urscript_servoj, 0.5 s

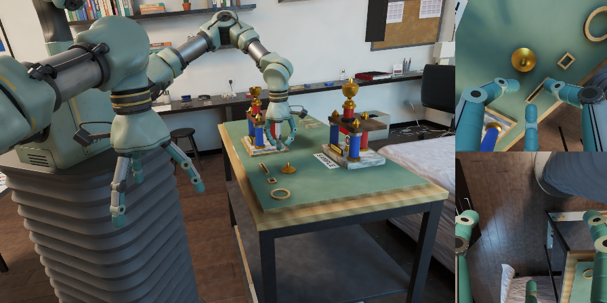R joints 96 38 -74 131 -119 127 140, 355 -147 233, 0 0 -100, 0 100 0, 142, tips 0 -82 147, 71 41 147, -71 41 147. L joints -45 130 20 107 -86 64 -65, 444 394 129, -1 1 -100, 17 -99 -1, 37, tips 0 28 147, 23 -13 146, -23 -13 146. Torso joints 385. Base. Camera 670 -463 463, -42 83 -37, 91 41 -10
servoj([1.6681, 0.6671, -1.2937, 2.2782, -2.0772, 2.2154, 2.4366]) # right
rq_move(0) # right
set_thumb([0.000, -0.082, 0.147]) # right
set_index([0.071, 0.041, 0.147]) # right
set_middle([-0.071, 0.041, 0.147]) # right
servoj([-0.7774, 2.2607, 0.3494, 1.8650, -1.5035, 1.1199, -1.1428]) # left
rq_move(189) # left
set_thumb([0.000, 0.028, 0.147]) # left
set_index([0.023, -0.013, 0.146]) # left
set_middle([-0.023, -0.013, 0.146]) # left
set_torso([0.385])
set_base([0.000, 0.000, 0.0000])

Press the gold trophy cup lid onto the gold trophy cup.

servoj([1.6677, 0.6675, -1.2922, 2.2802, -2.0761, 2.2157, 2.4384]) # right
servoj([-0.9169, 2.2935, 0.3945, 1.7694, -1.4862, 1.0442, -1.1424]) # left
rq_move(184) # left
set_base([0.000, 0.000, -0.0001])
